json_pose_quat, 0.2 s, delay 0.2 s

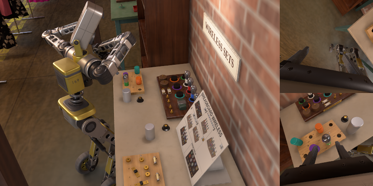R 307 23 140, 37 -51 -78, -81 -59 0, 58. L 290 370 193, 0 0 -100, 0 -100 0, 110. Base. Camera -650 -1531 1216, 48 66 -58, 78 -63 -7
{"right": {"position": [0.307, 0.023, 0.140], "rotation": [0.151, 0.841, -0.428, 0.296], "gripper": 0.058}, "left": {"position": [0.290, 0.370, 0.193], "rotation": [0.001, 1.000, 0.001, 0.000], "gripper": 0.110}, "base": [0.000, 0.000, 0.000]}

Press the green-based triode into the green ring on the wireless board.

{"right": {"position": [0.330, -0.010, 0.099], "rotation": [0.151, 0.841, -0.428, 0.295]}}
